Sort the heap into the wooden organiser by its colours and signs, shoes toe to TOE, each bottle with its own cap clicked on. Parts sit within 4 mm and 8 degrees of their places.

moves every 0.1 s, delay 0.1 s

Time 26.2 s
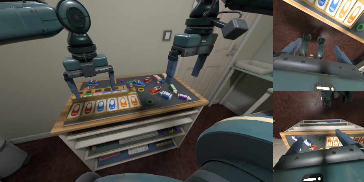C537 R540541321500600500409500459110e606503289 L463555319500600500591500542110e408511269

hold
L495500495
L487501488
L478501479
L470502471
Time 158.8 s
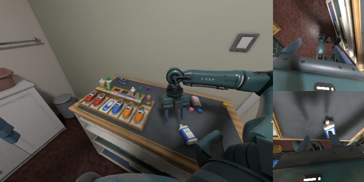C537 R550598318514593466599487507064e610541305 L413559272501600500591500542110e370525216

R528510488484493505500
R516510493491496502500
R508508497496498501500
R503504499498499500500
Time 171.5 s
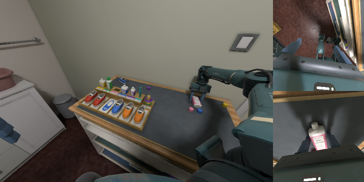C537 R609616371495597476596498473055e604544312 L413559272500600500591500542110e370525216

hold
R500500500500500500493
hold
R500500500500500500493
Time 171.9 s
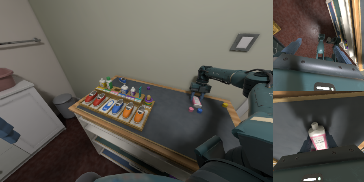C537 R609616371495597476596498473045e604544312 L413559272500600500591500542110e370525216

hold
R500500500500500500493
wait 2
R500488500
R499474501
R490461503503501498500
R480457507506501497500
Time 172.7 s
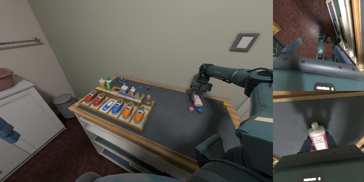C537 R609611371495597476596498472045e605542311 L413559272500600500591500542110e370525216

R469460511509501495500
R460468515512501494500
R453476517514501493500
R451481518515502493500
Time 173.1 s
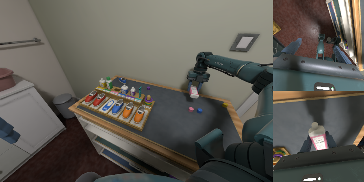C537 R596595376502599489595495470045e607538308 L413559272500600500591500542110e370525216

R450485518516502494500
R449487519516502494500
R448489519516501493500e481486515
R448490518516501493500
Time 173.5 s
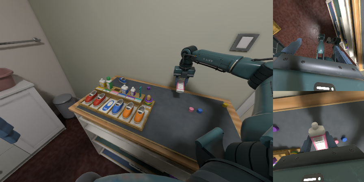C537 R575588385512599512594492467045e603535312 L413559272500600500591500542110e370525216

R448490518517502494500
R448492518517502494500
R448493518516502494500
R447494517517501493500
